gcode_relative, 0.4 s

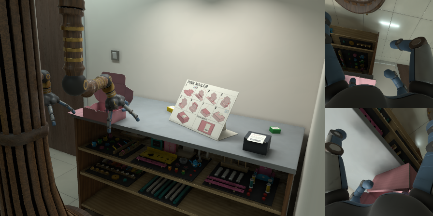R 542 -144 847, 35 -20 -91, 5 98 -19, 195, tips 0 -117 175, 140 0 160, 0 141 160, -34 0 124. L 345 279 822, 11 -4 -99, -81 57 -11, 176, tips 0 56 177, 141 0 160, 0 -140 161, -33 0 132. Base. Camera -819 -1173 1447, 84 46 -29, 49 -87 4

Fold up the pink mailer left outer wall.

T1 G91 G1 X-0.5 Y-0.1 Z0.3
T2 G91 G1 X-26.5 Y-44.6 Z-72.0 A-9.3 B-13.1 C17.9 S176.4
